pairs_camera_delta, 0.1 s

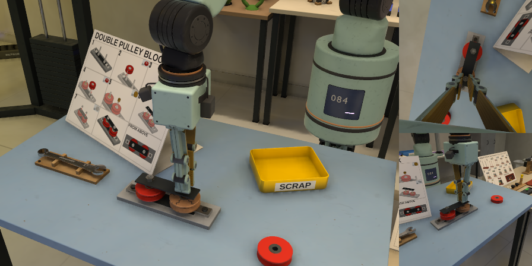R -32 102 888, 0 86 52, 30 -49 82, 16. Camera 635, 0 -86 -52

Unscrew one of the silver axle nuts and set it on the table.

position x=-1 y=+0 z=+0 rotation rx=+0.0 ry=-17.6 rz=-10.5 grip=-6
